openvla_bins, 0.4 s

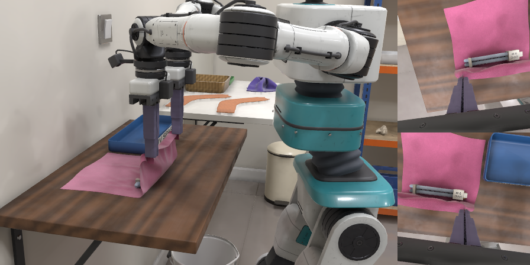R -56 -9 1185, -2 96 28, 25 -27 93, 2. L -104 41 1004, -1 96 28, 25 -27 93, 2. Base. Camera 434, 2 -96 -29

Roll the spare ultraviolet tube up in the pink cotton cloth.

85 148 146 128 128 128 0 84 150 146 128 128 128 0 128 128 128
